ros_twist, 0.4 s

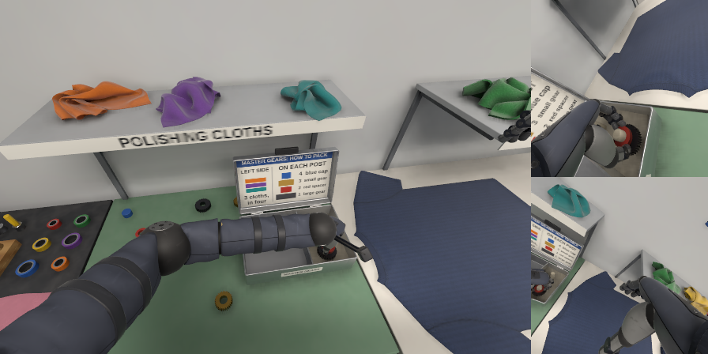R 428 -435 448, 0 0 -100, 100 0 0, 96, tips 15 -12 123, 21 106 124, 4 106 125, -13 107 122, -28 104 102. L 499 -190 60, 0 0 -100, -81 59 0, 30, tips 14 -23 124, 24 -67 125, 7 -70 125, -10 -42 56, -22 -42 51. Head 0 43. Camera 133 0 678, 73 0 -68, 0 -100 0

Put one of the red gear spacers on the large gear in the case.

right_twist: {linear: {x: 0.000, y: 0.000, z: 0.000}, angular: {x: 0.00, y: 0.00, z: 0.00}}
right_gripper: {position: 0.096}
right_thumb: {thumb_x: 0.000, thumb_y: 0.000, thumb_z: 0.000}
right_index: {index_x: 0.000, index_y: 0.000, index_z: 0.000}
right_middle: {middle_x: 0.000, middle_y: 0.000, middle_z: 0.000}
right_ring: {ring_x: 0.000, ring_y: 0.000, ring_z: 0.000}
right_little: {little_x: 0.000, little_y: 0.000, little_z: 0.000}
left_twist: {linear: {x: 0.000, y: 0.002, z: -0.007}, angular: {x: 0.00, y: 0.00, z: 0.00}}
left_gripper: {position: 0.015}
left_thumb: {thumb_x: -0.002, thumb_y: 0.009, thumb_z: 0.002}
left_index: {index_x: 0.001, index_y: -0.005, index_z: 0.001}
left_middle: {middle_x: 0.000, middle_y: -0.005, middle_z: 0.002}
left_ring: {ring_x: 0.000, ring_y: 0.000, ring_z: 0.000}
left_little: {little_x: 0.000, little_y: 0.000, little_z: 0.000}
head: {pan: 0.00, tilt: 0.00}
